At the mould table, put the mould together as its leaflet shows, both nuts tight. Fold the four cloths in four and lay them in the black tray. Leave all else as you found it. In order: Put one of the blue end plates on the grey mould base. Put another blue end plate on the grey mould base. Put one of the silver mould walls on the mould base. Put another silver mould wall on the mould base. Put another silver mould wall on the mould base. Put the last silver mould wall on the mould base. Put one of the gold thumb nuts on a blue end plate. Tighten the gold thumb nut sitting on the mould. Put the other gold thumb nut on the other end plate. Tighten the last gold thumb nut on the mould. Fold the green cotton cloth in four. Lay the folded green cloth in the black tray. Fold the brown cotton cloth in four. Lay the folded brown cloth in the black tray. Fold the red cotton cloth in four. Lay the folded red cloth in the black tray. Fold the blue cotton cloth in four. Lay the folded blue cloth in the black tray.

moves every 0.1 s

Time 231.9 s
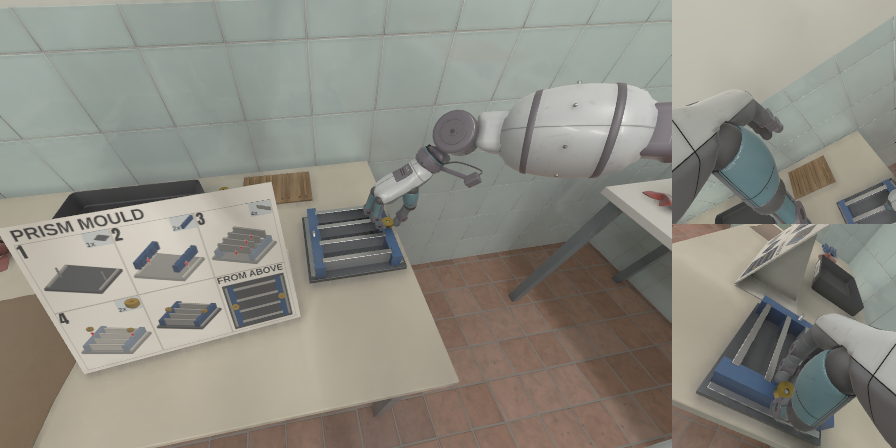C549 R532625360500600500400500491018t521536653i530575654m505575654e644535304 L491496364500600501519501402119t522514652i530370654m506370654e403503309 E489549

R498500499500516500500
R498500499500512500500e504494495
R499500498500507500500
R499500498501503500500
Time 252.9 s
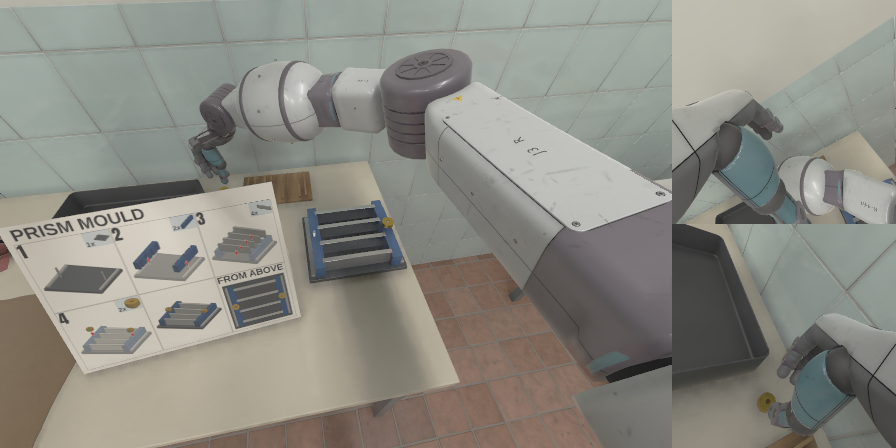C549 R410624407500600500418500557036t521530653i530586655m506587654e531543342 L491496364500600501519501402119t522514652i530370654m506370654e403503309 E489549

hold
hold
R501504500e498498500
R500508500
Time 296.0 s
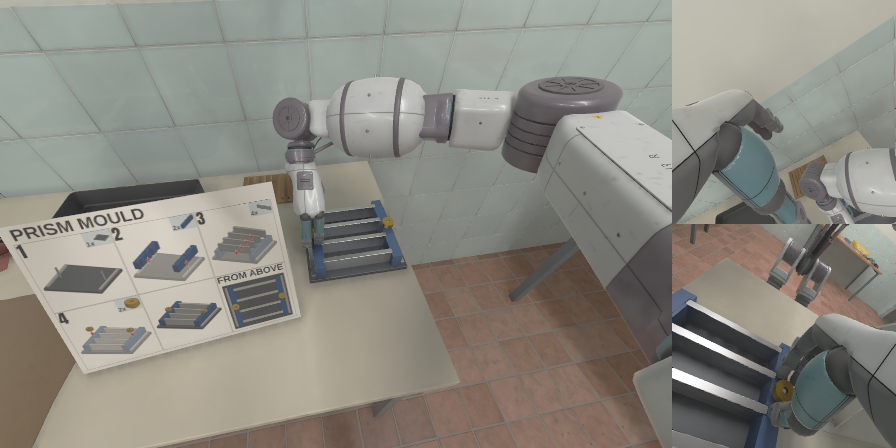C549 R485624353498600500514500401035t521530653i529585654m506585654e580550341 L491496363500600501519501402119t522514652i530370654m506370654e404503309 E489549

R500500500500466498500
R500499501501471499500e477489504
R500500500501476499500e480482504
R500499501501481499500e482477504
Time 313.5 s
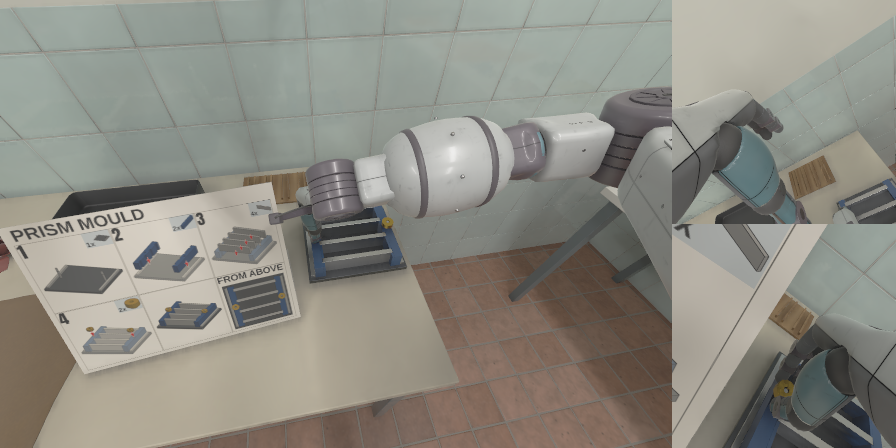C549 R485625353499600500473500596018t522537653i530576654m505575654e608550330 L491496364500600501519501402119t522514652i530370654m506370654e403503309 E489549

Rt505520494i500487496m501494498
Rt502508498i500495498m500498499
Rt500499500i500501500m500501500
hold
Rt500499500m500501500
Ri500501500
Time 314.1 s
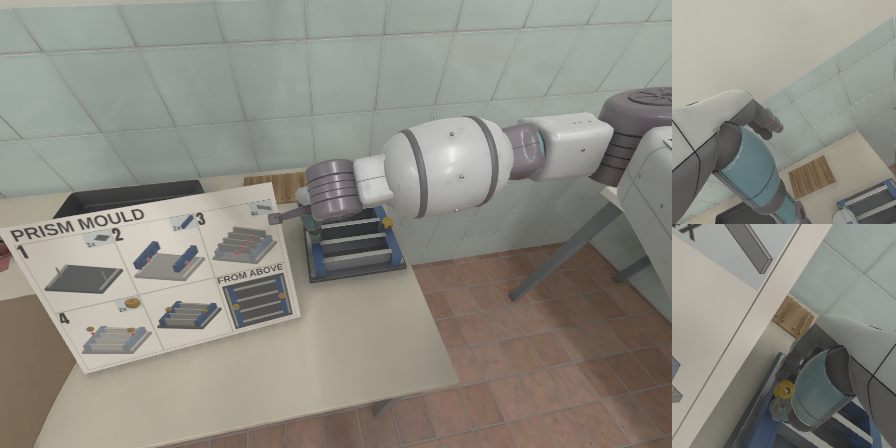C549 R485625353499600500473500596022t521535653i530578654m505577654e608550331 L491496364500600501519501402119t522514652i530370654m506370654e403503309 E489549

Rt500498500i500502500m500502500
Rt500494500i500507500m501508500
Ri500507500m501510500
Rt500497500i500504500m501509499
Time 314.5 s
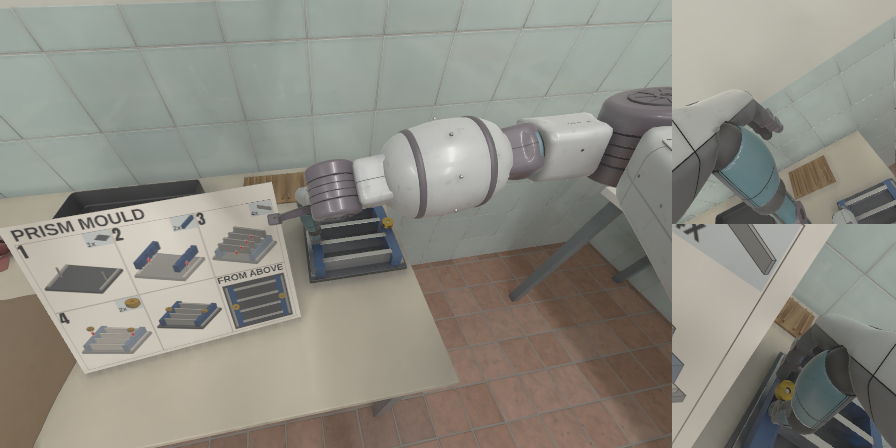C549 R484625353499600500472500596033t521531653i530584654m505584654e608550331 L491496364500600501519501402119t522514652i530370654m506370654e403503309 E489549

Rm500502500
hold
Rm500497500
hold
Rm500499500
hold
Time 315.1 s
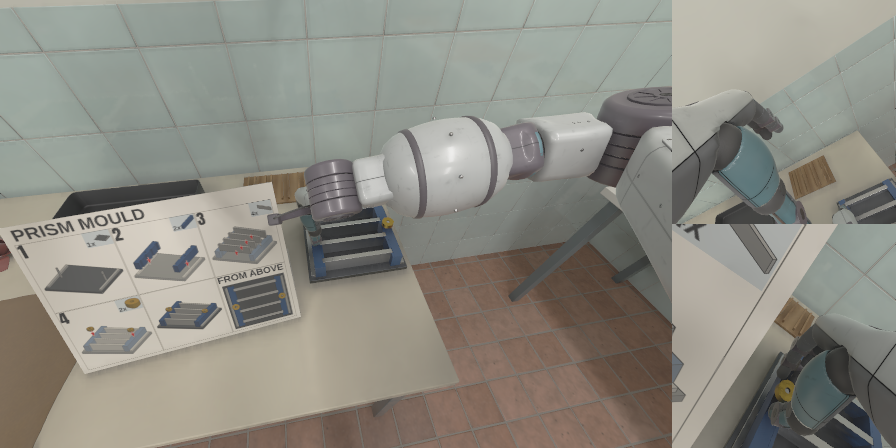C549 R484625353499600500472500596034t521530653i530585654m506585654e608550331 L491496364500600501519501402119t522514652i530370654m506370654e403503309 E489549

R500500500500497500500
R500500499500490500500
R501500499500482500500e514493493
R501500500500476500500
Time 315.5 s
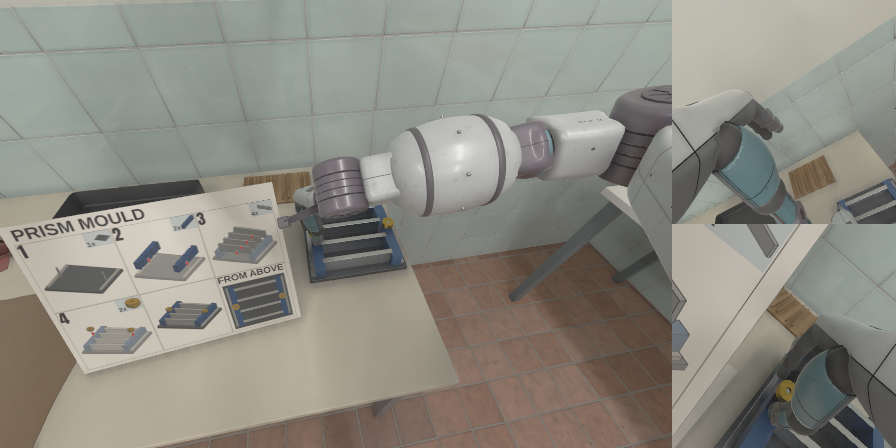C549 R485625352500600500457500590034t521530653i530585654m505585654e610548330 L491496364500600501519501402119t522514652i530370654m506370654e403503309 E489549

R501500500500472500500i500501500e521488490
R501500500499467501500t500503500i500499500m500499500
R501500500499464501500t500506500i500498500m500498500e517482491
R501500500499464501500i500497500
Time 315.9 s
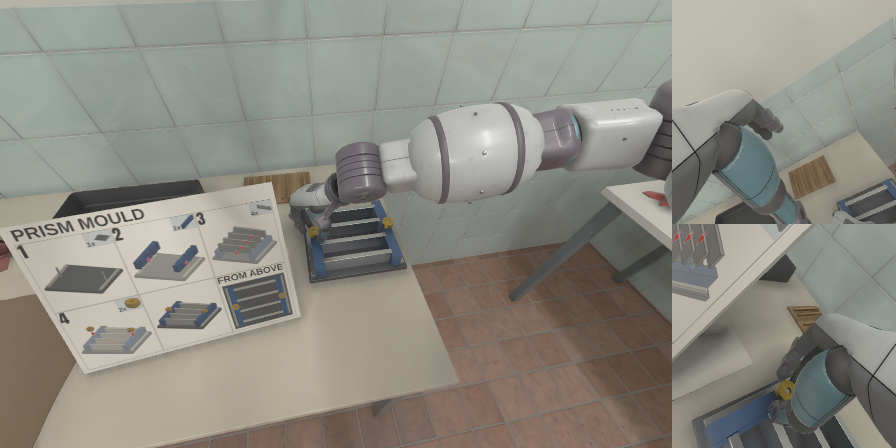C549 R485625352501600500421501561029t522534653i530584654m505584654e617543326 L491496364500600501519501402119t522514652i530370654m506370654e403503309 E489549

R500500500499466501500t500498500i500501500m500501500e504477498
R500500501499468501500t499495500e499472501
R501500502499470501500t499494500
R501500502499472501500t500498500
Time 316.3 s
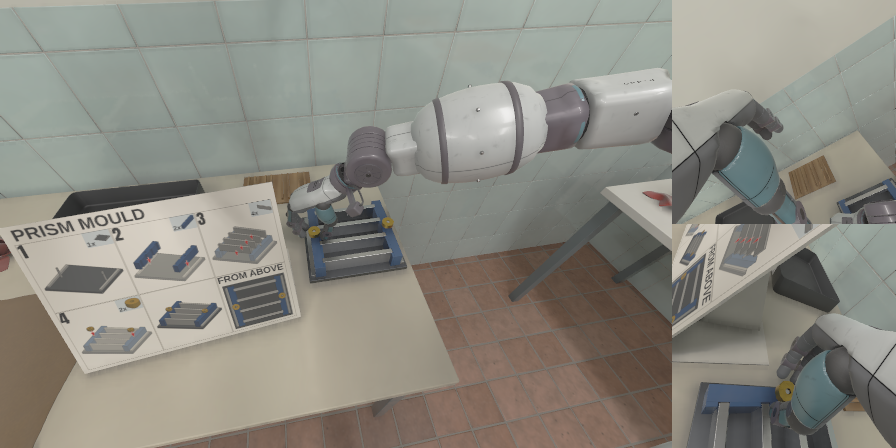C549 R485625352501600501402501522034t521530653i530585654m505585654e617533326 L491496364500600501519501402119t522514652i530370654m506370654e403503309 E489549

R500499501499472501500e495509503
R500500501499471501500e497531502
R500500500499469501500e497545501
R501501501499465500500
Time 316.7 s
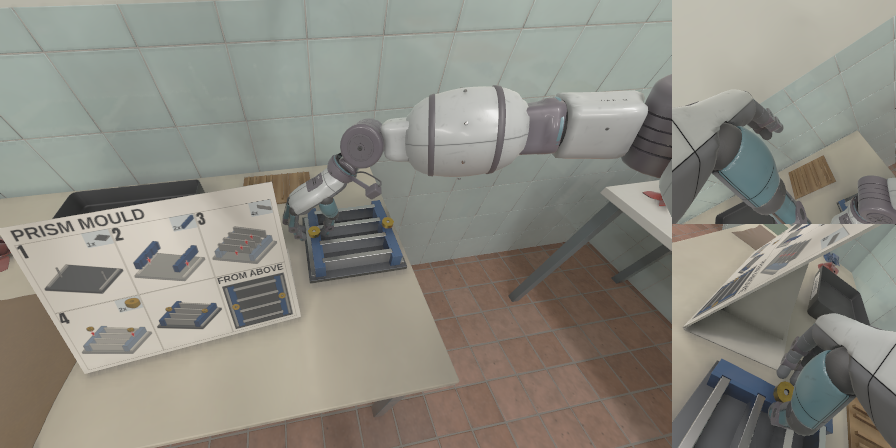C549 R485625352500600501402500481034t521530653i530585654m505585654e616543327 L491496364500600501519501402119t522514652i530370654m506370654e403503309 E489549

R501500501499460500500
R500500501499457500500
R499500500499456500500
R499500500500455499500e459507518
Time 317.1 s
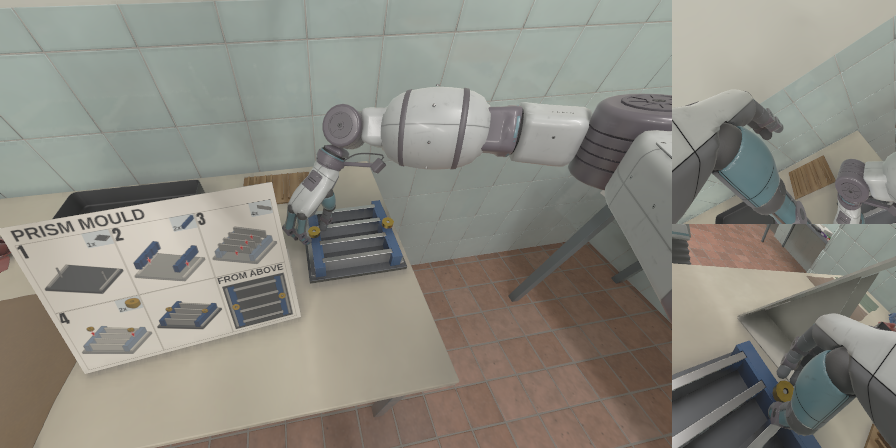C549 R485625353499600500429499430034t521530653i530585654m505585654e606552331 L491496364500600501519501402119t522514652i530370654m506370654e403503309 E489549

R500500500500455499500
R500500501500455499500e454498518
R500500501500456498500
R499500501500456498500e453489515
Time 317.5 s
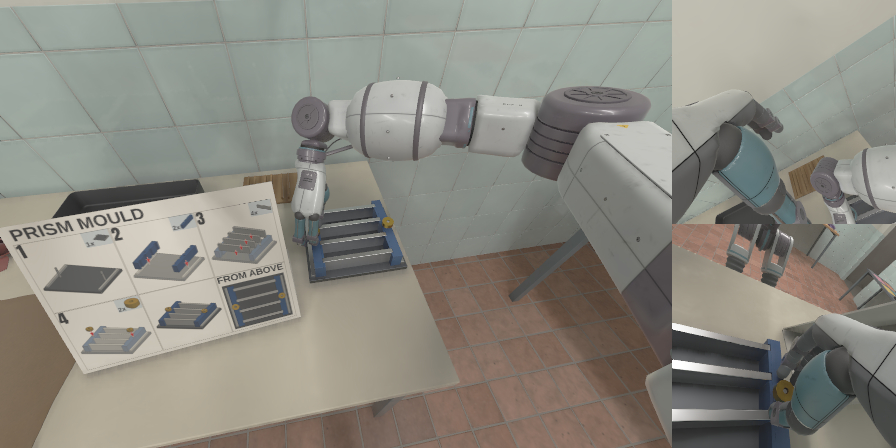C549 R486624353498600500483500402034t521530653i530585654m505585654e590552338 L491496363500600501519501402119t522514652i530370654m506370654e404503309 E489549

R499500501500457498500e456486512
R499499501500460498500
R500500501500463498500e468492507
R500501500500468498500
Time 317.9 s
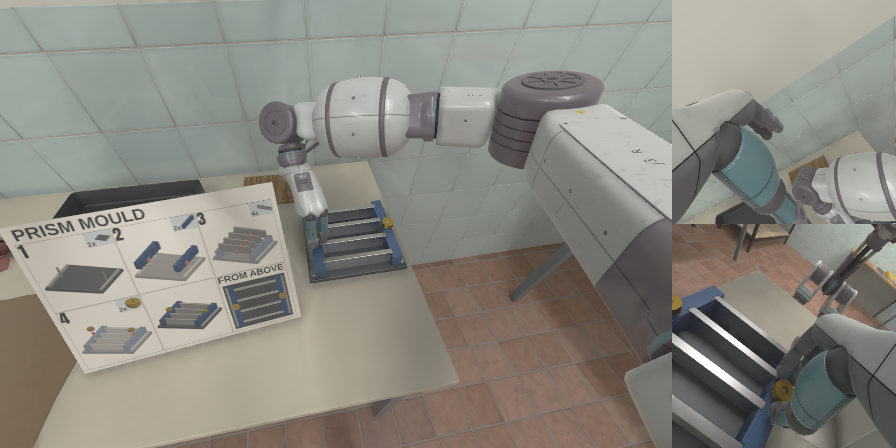C549 R486625353499600499536500407034t522531653i530585654m505585654e575548342 L491496364500600501519501402119t522514652i530370654m506370654e404503309 E489549

R500500501501472499500e479487504
R500499500501478499500e481479504
R500499500501482499500e485479503
R500500500500489499500
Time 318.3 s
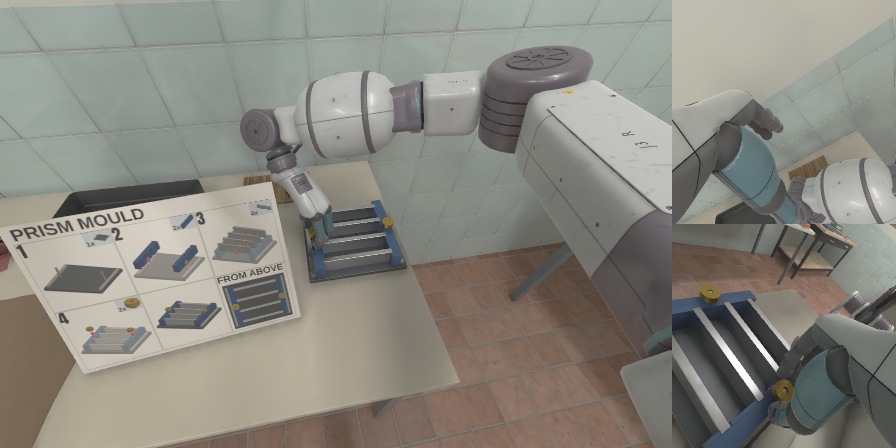C549 R486624353499600500562500421034t522531653i530585654m505585654e568542343 L491496364500600501519501402119t522514652i530370654m506370654e404503309 E489549

R500500501500495499500
hold
hold
hold
Rt500502500i500499500m500498500
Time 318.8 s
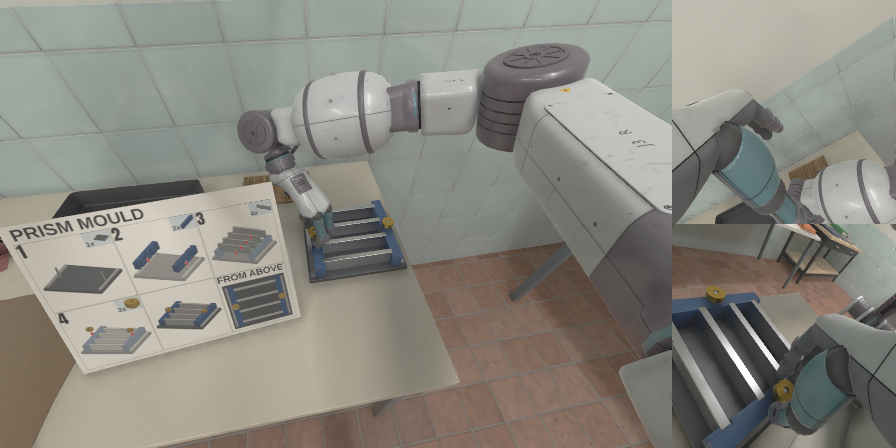C549 R486624353500600500563500422034t521531653i530585654m505585654e567542343 L491496364500600501519501402119t522514652i530370654m506370654e403503309 E489549

Rt500504500i500497500m500495500
hold
Rt500504500i500497500m500495500
Rt500499500i500497500m500495500
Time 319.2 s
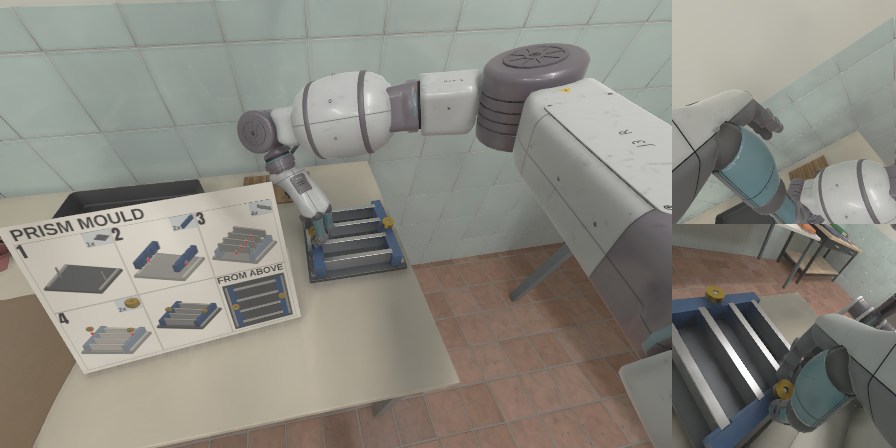C549 R486624353500600500563500422026t522534653i530582654m505579654e567541343 L491496364500600501519501402119t522514652i530370654m506370654e403503309 E489549

Rt500498500i500497500m500495500
Ri500497500m500495500
Ri500497500m501500500
Ri500496500m500501500
Ri500499500
Rt501508499i500497499m500496499
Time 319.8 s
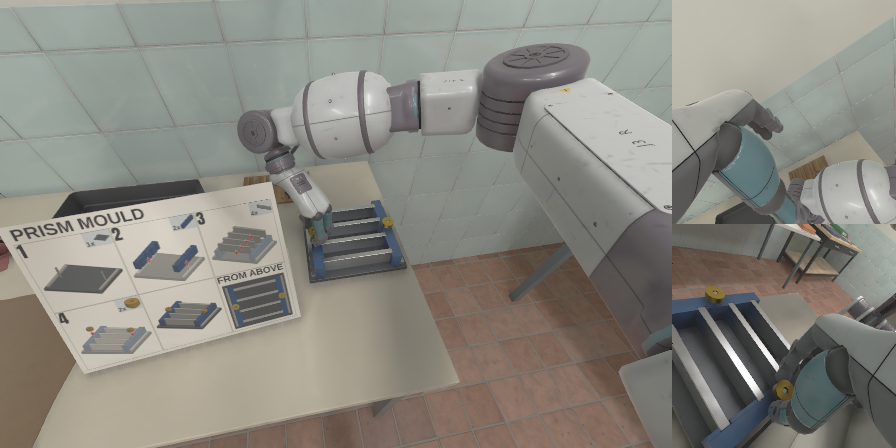C549 R486624353500600500563500422025t521532653i530578655m506577655e567541343 L491496364500600501519501402119t522514652i530370654m506370654e403503309 E489549

Rt501518496i500491497m500493498
Rt502525493i499486495m501490496
Rt501517496i499490497m500493498
Ri499489497m501492498
hold
Rt501517495m501492497
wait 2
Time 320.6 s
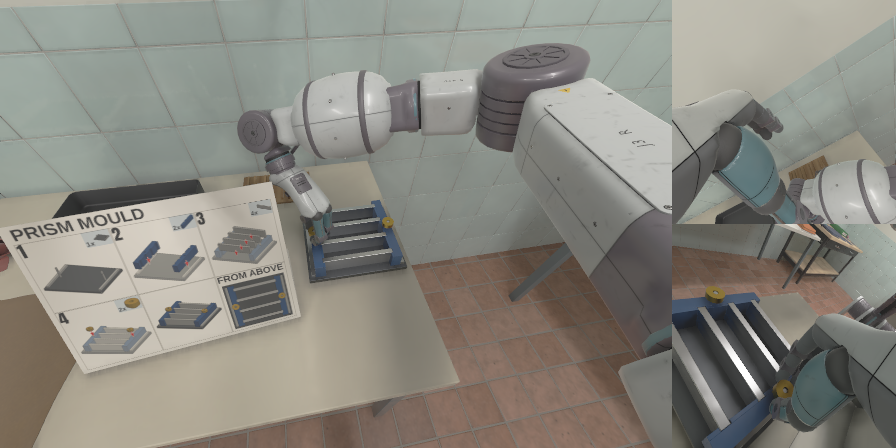C549 R486624353500600500563500422020t522536653i530577654m506575655e567541343 L491496364500600501519501402119t522514652i530370654m506370654e403503309 E489549

R500500500500505500500
R500500500500511500500
R500500500500517500500
R500500500500520500500e512502498
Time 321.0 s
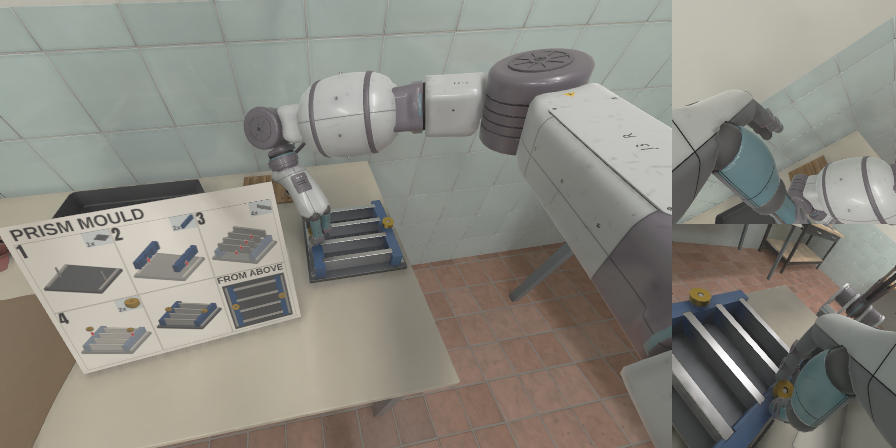C549 R486624353500600500549499413020t522536653i530577654m506575655e569543343 L491496364500600501519501402119t522514652i530370654m506370654e403503309 E489549

R500500500500523501500
R500500500500526500500
R500500499500530500500t502520494i500487496m500492496e523504496
R500500499500532500500t501519495i500488496
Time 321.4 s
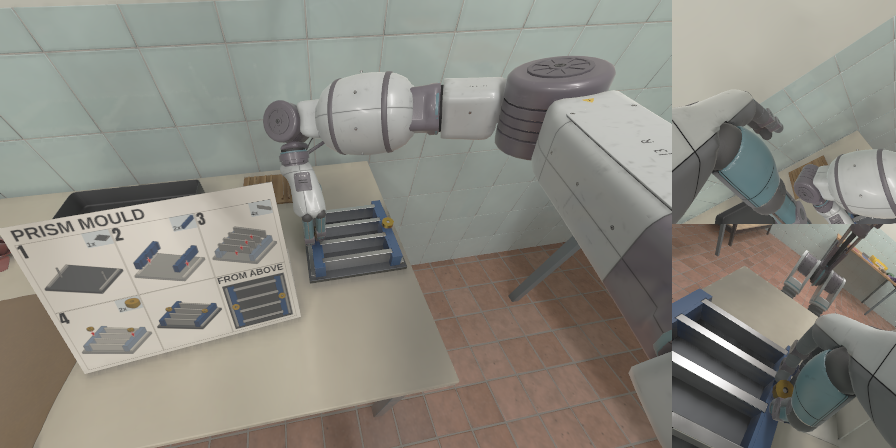C549 R486625353501600500514500401020t522535653i530577654m506574655e576544342 L491496364500600501519501402119t522514652i530370654m506370654e403503309 E489549

R500500499500532501500t502520494i500488496
R500500499500532501500t501519495i499489496e530502493
R500500499500533501500t501520494i499488496
R500500499500533501500t502522494
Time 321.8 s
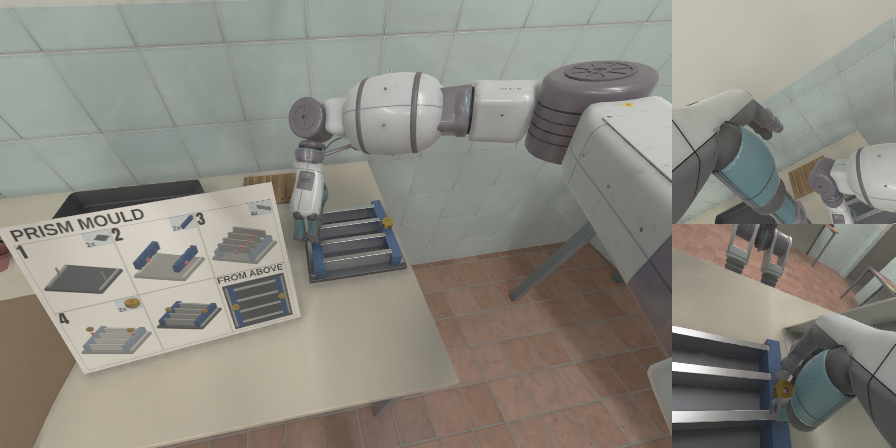C549 R486625353501600500469500405020t522535653i530577654m506574654e587545339 L491496364500600501519501402119t522514652i530370654m506370654e403503309 E489549

R500500499500533501500t502523493i500487496m501492497e534500489
R500500499500532501500t502526492i500485495m501491497
R500500499500532501500e532495488
R500500499500533501500m500490496
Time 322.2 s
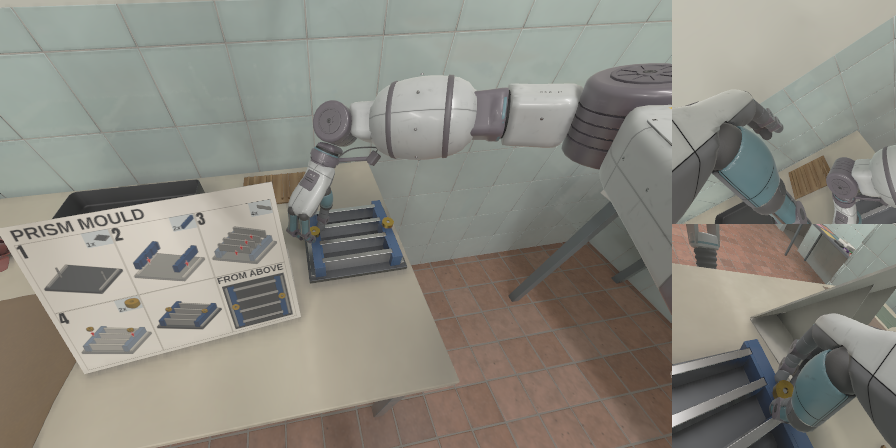C549 R486625353501600500430500428020t521535653i530576654m506575655e600544335 L491496364500600501519501402119t522514652i530370654m506370654e403503309 E489549

R500500499500533501500
R500500499500533501500e526490488
R499500499501532501500
R499500499501532501500
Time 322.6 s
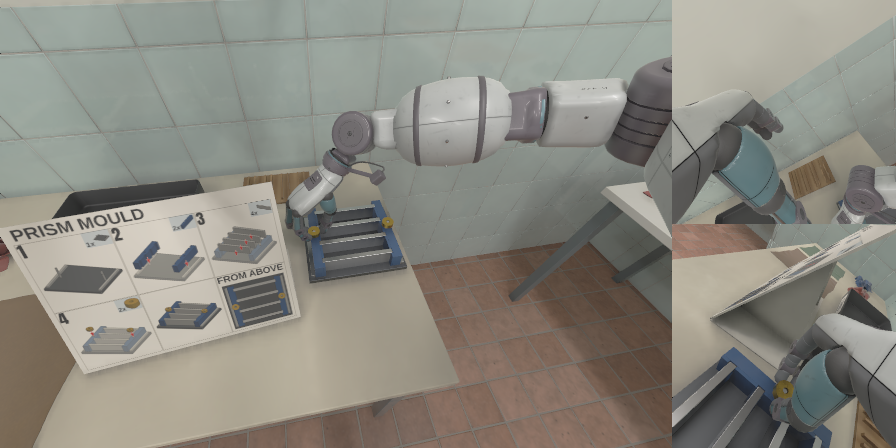C549 R485625353500600500406500467019t521535653i530576654m505574655e610540330 L491496364500600501519501402119t522514652i530370654m506370654e403503309 E489549

R499500499500532501500e516478491
R499500499500531500500
R499500499501529500500
R499500498501527500500e508487495
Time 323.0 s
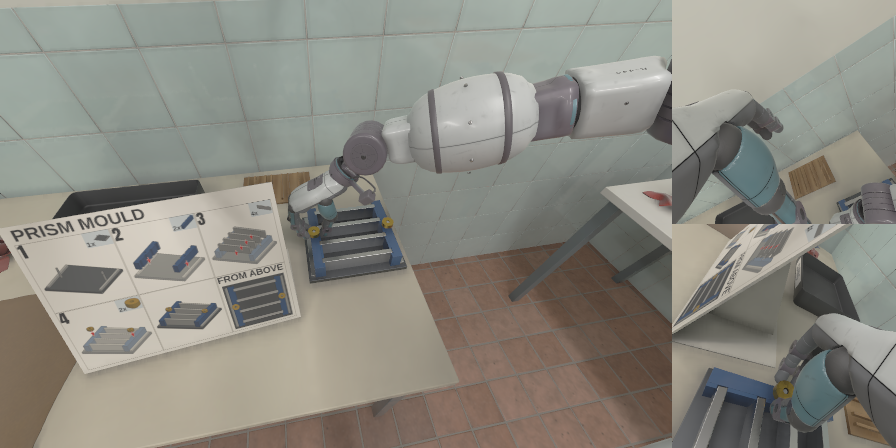C549 R485625353500600500400500509019t521535653i530575654m505574655e614531328 L491496364500600501519501402119t522514652i530370654m506370654e403503309 E489549

R500500498500527500500e511510494
R500501499500528500500e512526494
R500501499501529500500t505526491i499487495
R499501499501531499500
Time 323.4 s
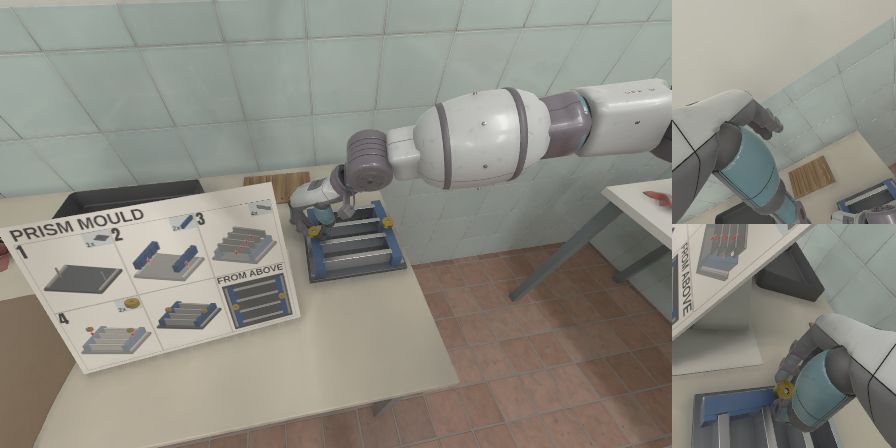C549 R485625352500600499411500546019t520536653i530575654m505575655e618536325 L491496364500600501519501402119t522514652i530370654m506370654e403503308 E489549

R499500499501532499500
R499500499501532499500
R499500499501531499500
R499500499501529499500
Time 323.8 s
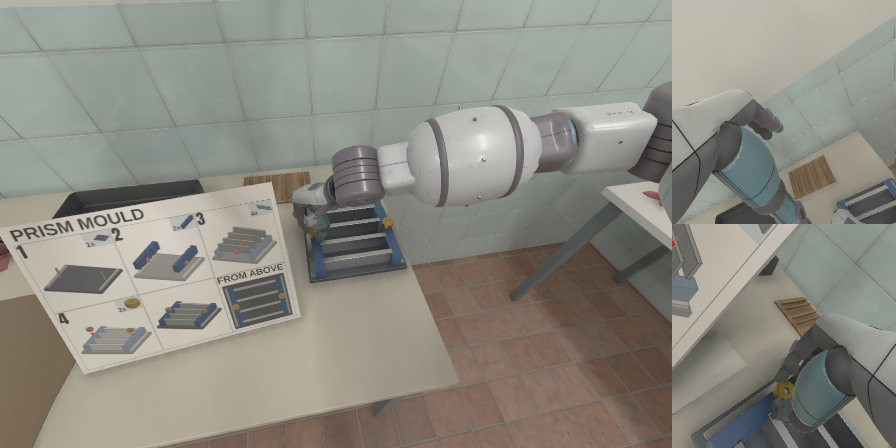C549 R485624353499600499439500579019t520536653i530576654m505575655e616544326 L491496364500600501519501402119t522514652i530370654m506370654e403503308 E489549

R499500499501526499500e482509510
R499500499501522499500
R499500499501518499500
R500500499500515498500
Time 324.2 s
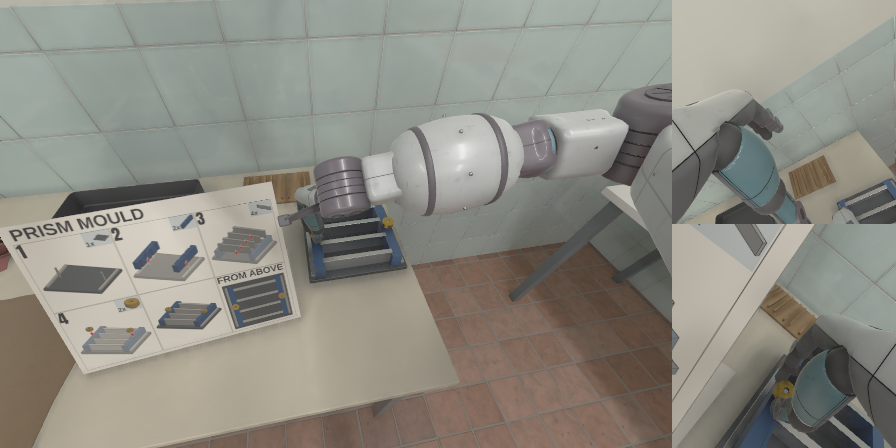C549 R485624353499600500465499594019t521536653i530576654m505575655e611548329 L491496363500600501519501402119t522514652i530370654m506370654e404503309 E489549

R499500499500511498500
hold
hold
Rt504522494i499487496m501490496
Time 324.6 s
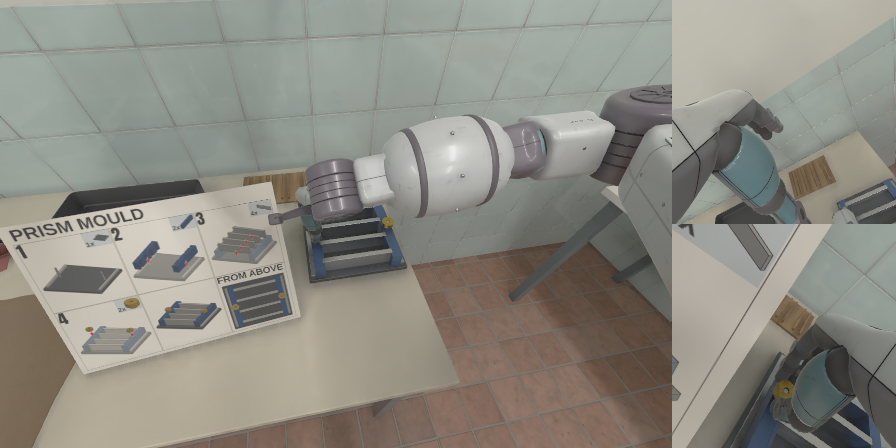C549 R485624353500600500472500596019t521536652i530576654m505575655e608549331 L491496363500600501519501402119t522514652i530370654m506370654e403503309 E489549

Rt502510497i500494498m501495498
Rt500499500i501500500m500500501
R500500499500500500500i500501500m500501500
hold
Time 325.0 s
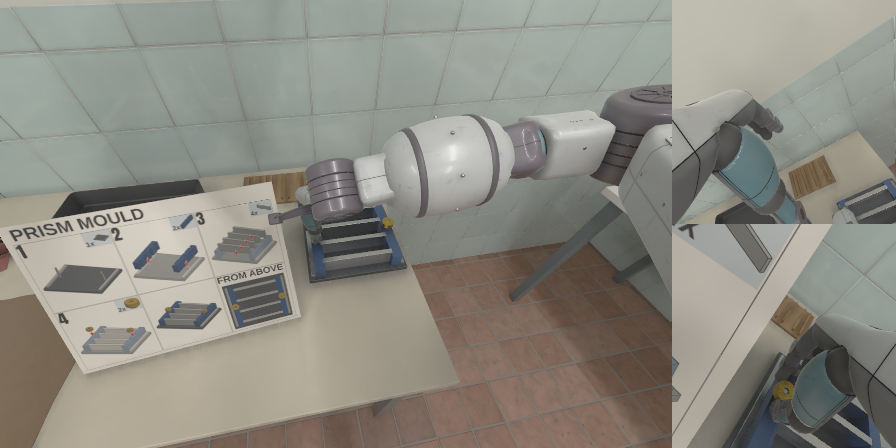C549 R485624353499600500472500596023t521534653i530578654m505576655e608549331 L491496363500600501519501402119t522514652i530370654m506370654e403503309 E489549

R500501499t500500499i499501500m500501500
Rt500499500i500501500m500502500
Rt500494500i500506500m500506499
Rt501495501i500507500m500510499
Rt501497500m501510499
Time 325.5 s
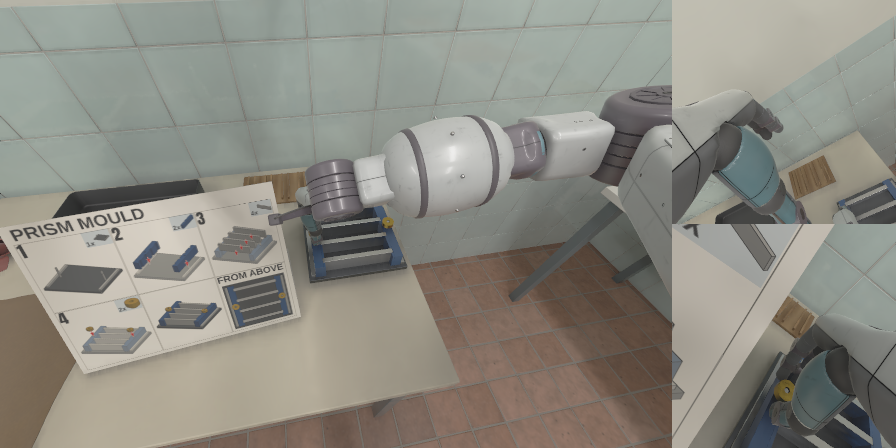C549 R485624353499600500472500596033t521530653i530583654m505582654e608549331 L491496363500600501519501402119t522514652i530370654m506370654e403503309 E489549

Rt501500500i500502500m501504500
Rt500501500m501500500
Rm500498500
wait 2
R500500500500493500500t500501500
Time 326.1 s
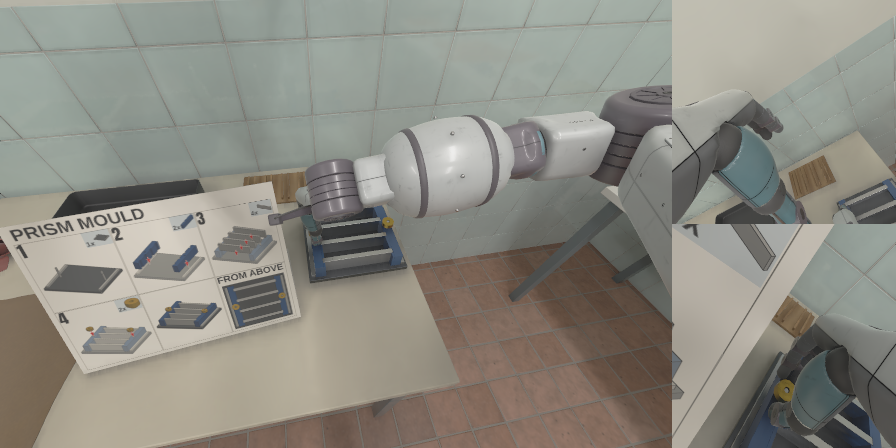C549 R485624353500600500472500596035t521530653i530586654m506586654e608549331 L491496363500600501519501402119t522514652i530370654m506370654e404503309 E489549

R500500500500485500500e510491495
R500500500500478500500
R501500500500474500500t500501501
R501500499499469501500
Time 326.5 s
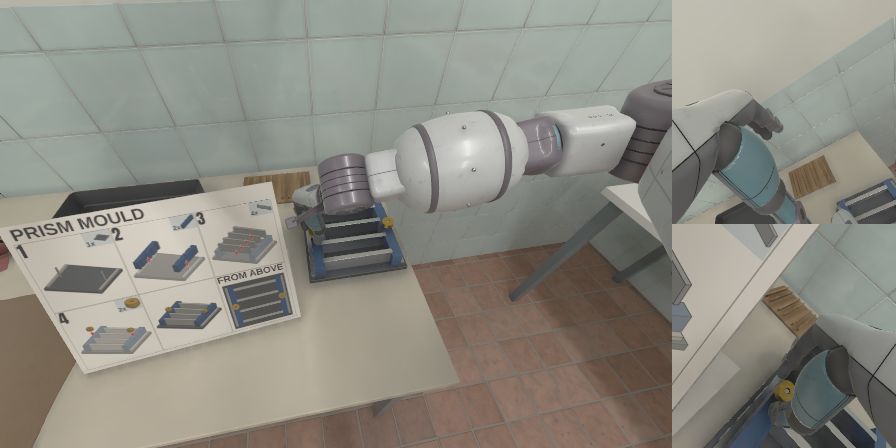C549 R485624352501600500448500585034t522531653i530586654m506586654e613546328 L491496363500600501519501402119t522514652i530370654m506370654e404503309 E489549

R501500500499465501500t500500501e518483490
R501501501499464501500t499499500
R501501501500464501500t499498500
R501501500499467501500e502476499
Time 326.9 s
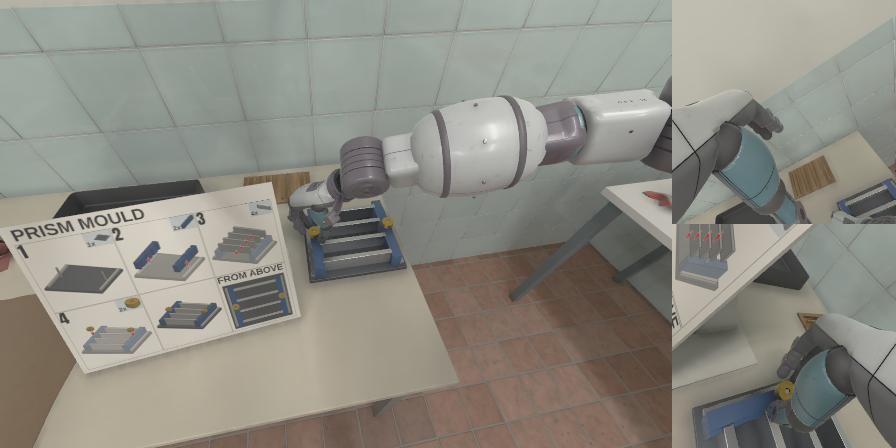C549 R485625352501600500414501551033t522532653i530586654m506586654e618539326 L491496364500600501519501402119t522514652i530370654m506370654e403503309 E489549

R501500501499470501500e496474502
R501500502499472501500t498498500
R500500502499473501500
R500501501499472501500t500500499e498520502
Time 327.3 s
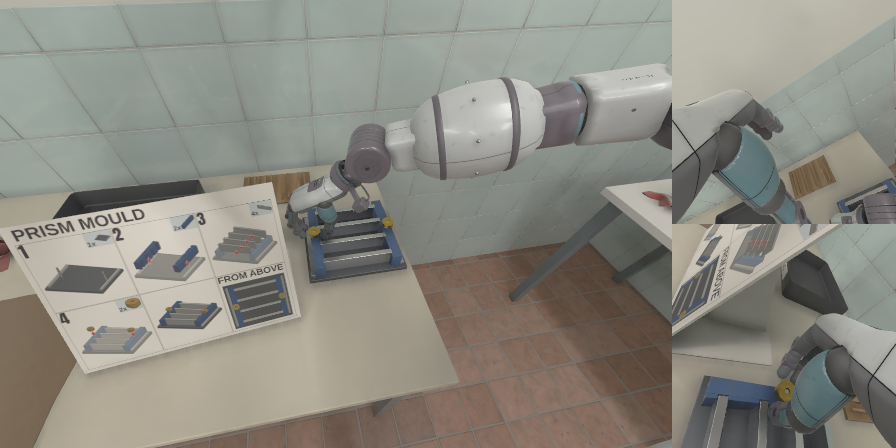C549 R485625352501600500401501513035t521530653i530586654m506586654e616532327 L491496364500600501519501402119t522514652i530370654m506370654e403503309 E489549

R500500500499471501500e499539501
R501501500499469501500t501500500e495546502
R501500501500464500500
R500500501500458500500
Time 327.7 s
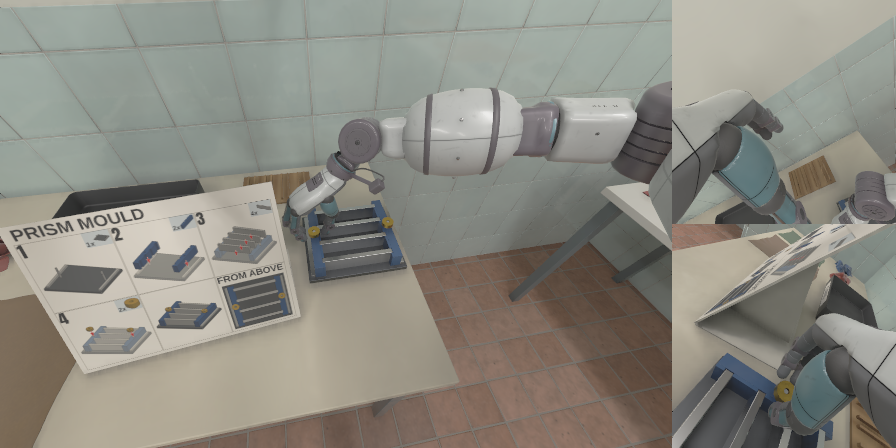C549 R485625352500600501405500470035t521530653i530586654m506586654e614547328 L491496364500600501519501402119t522514652i530370654m506370654e403503309 E489549

R499499501499456500500
R499500500499455500500e460510518
R499500501499455499500
R500500501500455499500e454500518
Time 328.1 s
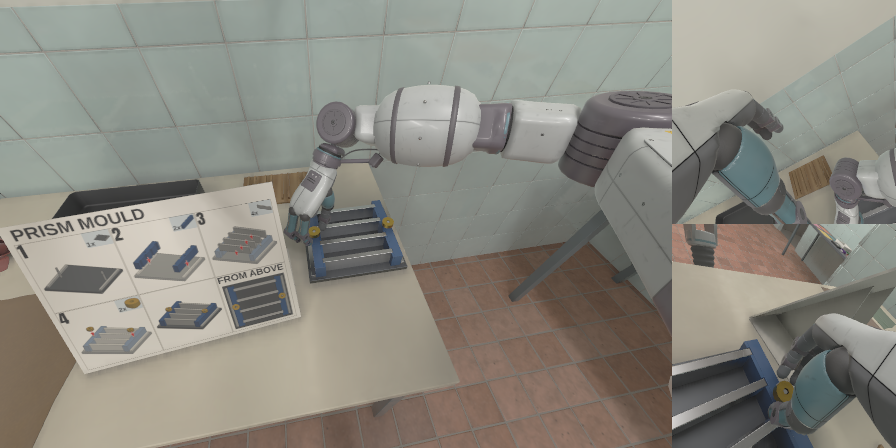C549 R486625353499600500440500420035t522530653i530585654m506586654e600552334 L491496364500600501519501402119t522514652i530370654m506370654e403503309 E489549

R500500501500456498500
R499500501500456499500t499500500e455496515
R499501501500456498500e455489514
R499500501500457498500e457486512
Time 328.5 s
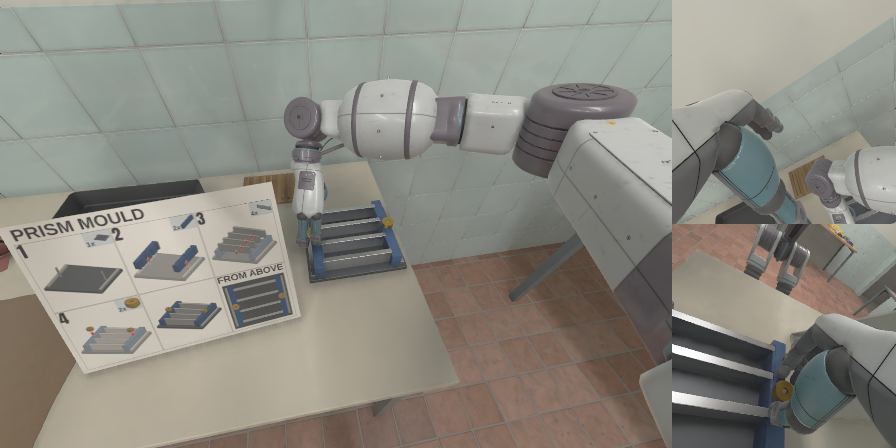C549 R486624353498600500496500400034t522531653i530586654m506586654e584550340 L491496364500600501519501402119t522514652i530370654m506370654e403503309 E489549

R499500501500461498500
R499501501500465499500e470493506
R500500501501470499500
R500500500501474499500e479483504
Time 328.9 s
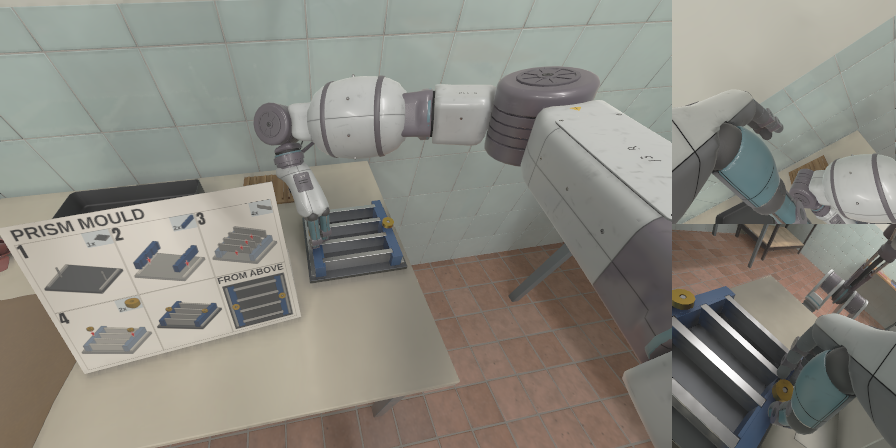C549 R486625353499600500544500410034t522531653i530585654m506586654e572547342 L491496364500600501519501402119t522514652i530370654m506370654e404503309 E489549

R500500500501480499500e481478504
R499500500500485499500
R500500500500491499500
hold
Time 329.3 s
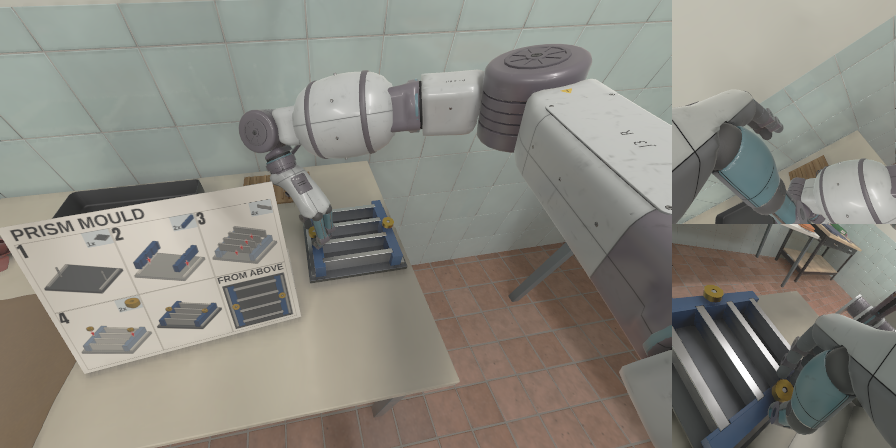C549 R486625353500600500563500422035t522531653i530586654m506586654e568542343 L491496364500600501519501402119t522514652i530370654m506370654e404503309 E489549

hold
hold
Rm500501500
Rt500504500i500497500m500497500
Rt500505500i500496500m500496500
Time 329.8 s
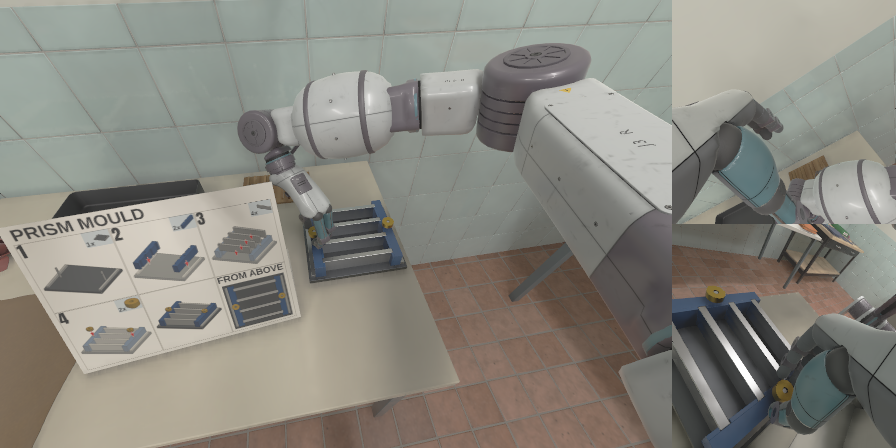C549 R486624353500600500563500423034t522531653i530585654m506586654e567541343 L491496364500600501519501402119t522514652i530370654m506370654e403503309 E489549

Ri500496500
Rt500504500i500496500m500496500
Rt500499500i500496500m500496500
Ri500496500m500496500
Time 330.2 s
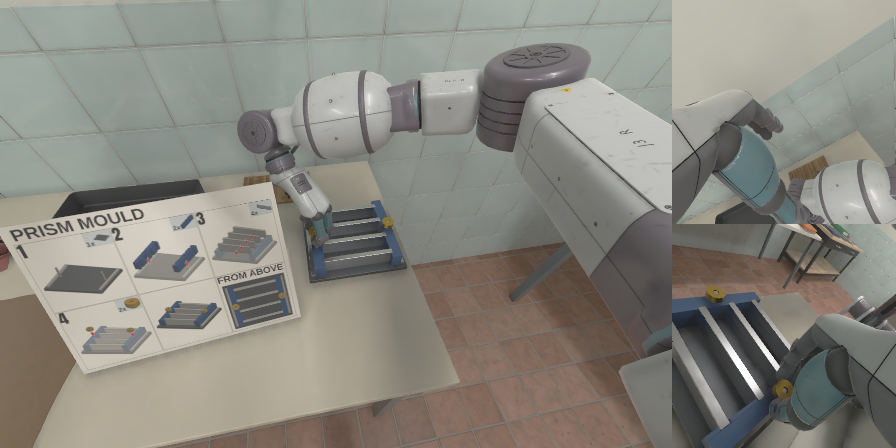C549 R486624353500600500563500423025t522535653i530580655m506580654e567541343 L491496364500600501519501402119t522514652i530370654m506370654e403503309 E489549

Ri500501500m500496501
Ri500501500m500496501
Rm500495500
Rm500494500
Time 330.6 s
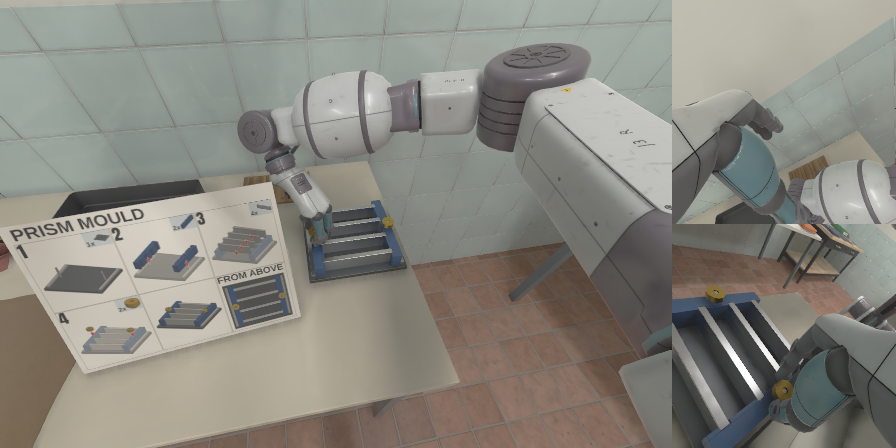C549 R486624353500600500563500423024t521534653i530581655m506576655e567541343 L491496364500600501519501402119t522514652i530370654m506370654e403503309 E489549

Rt500505499i500497499m500498499
Rt501511498i500493498m500497498
Rt501514496i500491497m500496497
Rt501513497i500492498
Rt501514496i500491498m501495498
Rt501517495i499489497m501494497
hold
Ri499489497m500493498
hold
R500500500500501500500
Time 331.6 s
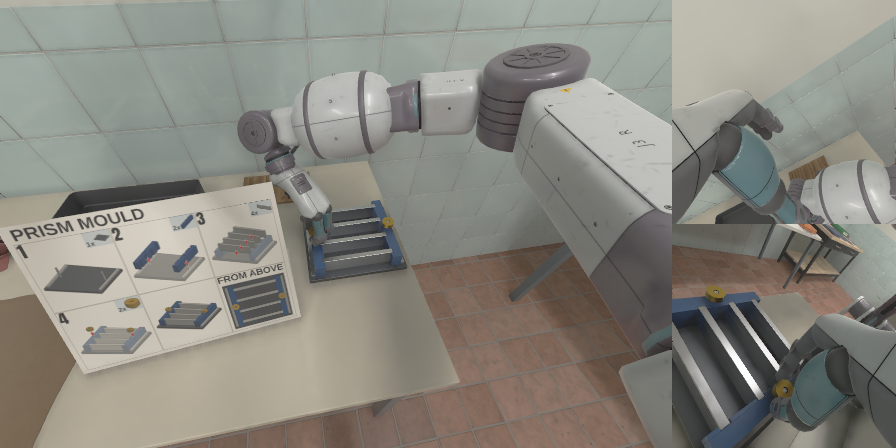C549 R486624353500600500563500423019t521537653i530578654m505574655e567541343 L491496364500600501519501402119t522514652i530370654m506370654e403503309 E489549

R500500500500506500500
R500500500500512500500
R500500500500517500500e509501499
R500500500500520500500
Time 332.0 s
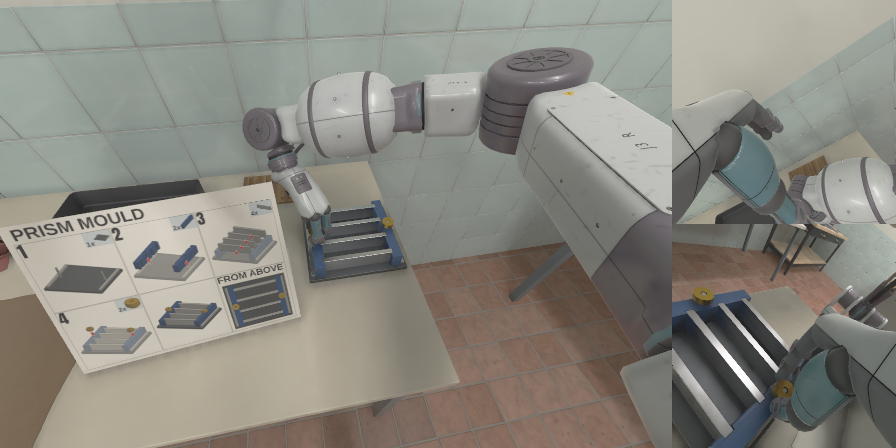C549 R486624353500600500552500415019t521537653i530578654m505573655e569542343 L491496364500600501519501402119t522514652i530370654m506370654e403503309 E489549

R500500500500524500500
R500500500500527501500t502519495i500488496e520504497
R500500499500530501500t502517495
R501500499500531501500
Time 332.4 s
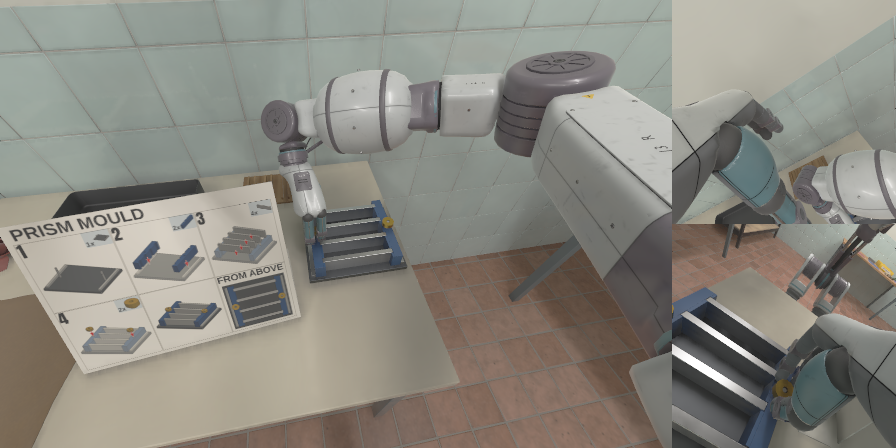C549 R485624353500600500518500402018t522537653i531578654m505573655e576543342 L491496363500600501519501402119t522514652i530370654m506370654e403503309 E489549

R501500499500532500500t502520494i499487496m501493497e529504493
R500500499500533500500t502519494i499489496m501494497
R500500499500533500500t502522494i499487496m501493497e530500492
R500500499500533501500t502525492i499485495
